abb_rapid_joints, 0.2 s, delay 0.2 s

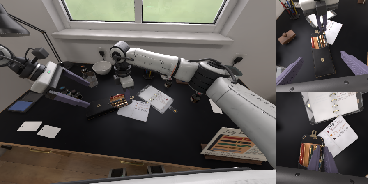R joints 82 2 -80 72 -100 97 140, 482 35 71, -1 -1 -100, -95 -33 2, 14. L joints 67 69 -58 109 -73 75 -39, 454 222 153, 15 -55 -82, -97 -25 0, 128. Torso joints 266. Base. Camera 149 -5 483, 67 -4 -74, -7 -100 0
T_ROB_R: MoveAbsJ [81.9,2.3,-80.2,72.0,-100.1,97.0,139.5], vmax, fine, tool0;
T_ROB_R: g_MoveTo 13.5;
T_ROB_L: MoveAbsJ [66.9,69.2,-57.6,108.8,-72.7,75.0,-38.9], vmax, fine, tool0;
T_ROB_L: g_MoveTo 127.8;
Set_torso [265.8];
Set_base [0.0,0.0,0.0];

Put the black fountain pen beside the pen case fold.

T_ROB_R: MoveAbsJ [80.9,-3.4,-82.2,52.1,-102.6,91.1,125.4], vmax, fine, tool0;
T_ROB_R: g_MoveTo 0.0;
T_ROB_L: MoveAbsJ [66.9,69.2,-57.6,108.8,-72.6,75.0,-38.9], vmax, fine, tool0;
